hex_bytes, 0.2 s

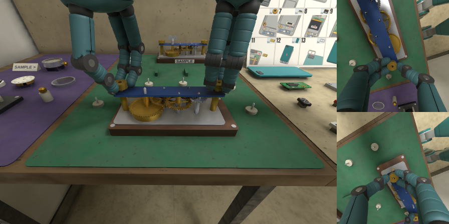R 81 89 205, 0 100 -1, -40 -1 -92, 12, tips 0 -15 145, 12 12 147, -12 15 146. L -77 91 203, 0 100 -1, -40 -1 -92, 12, tips 0 16 146, 12 -13 146, -12 -14 146. Base. Head 0 37. Camera 167, 0 60 80, 100 0 0

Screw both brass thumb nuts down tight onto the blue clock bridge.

81080F809806816D42FFF8007E080A80081580680081980C7E880180080580ECDFFFF8008138078007F18018007E280D800800800800800
